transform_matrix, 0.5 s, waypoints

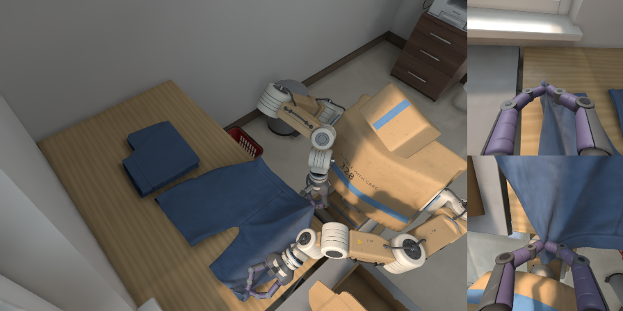R 283 -54 103, 1 24 -97, -1 -97 -24, 0, tips 0 -9 143, 0 6 143. L 674 25 144, 75 -15 -64, -8 -99 14, 0, tips 0 9 143, 0 -7 143. Base. Camera 913 162 1157, -41 -44 -80, -77 64 4
right matrix: 1.000 -0.012 0.009 0.283 -0.014 -0.971 0.239 -0.054 0.006 -0.239 -0.971 0.103; gripper: 0.000; thumb: 0.000 -0.009 0.143; index: 0.000 0.006 0.143
left matrix: 0.654 -0.077 0.753 0.674 0.059 -0.987 -0.152 0.025 0.754 0.144 -0.640 0.144; gripper: 0.000; thumb: 0.000 0.009 0.143; index: 0.000 -0.007 0.143
base: 0.000 0.000 0.000

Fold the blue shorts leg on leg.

right matrix: 1.000 -0.014 0.006 0.283 -0.015 -0.925 0.380 -0.078 0.000 -0.380 -0.925 0.131; thumb: 0.000 0.017 0.127; index: 0.000 -0.029 0.116
left matrix: 0.651 -0.109 0.751 0.671 0.099 -0.969 -0.227 -0.002 0.752 0.222 -0.620 0.196; thumb: 0.000 -0.018 0.126; index: 0.000 0.030 0.116
